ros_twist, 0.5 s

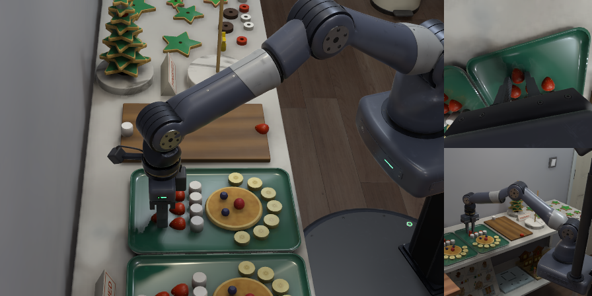R 697 100 19, -1 0 -100, -27 -96 0, 30. Base. Camera 987 1022 1081, -30 -68 -68, -93 36 5

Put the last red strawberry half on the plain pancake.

twist: {linear: {x: -0.019, y: -0.013, z: 0.073}, angular: {x: 0.00, y: -0.01, z: -0.09}}
gripper: {position: 0.040}
cmd_vel: {linear: {x: 0.000, y: 0.000}, angular: {z: 0.000}}
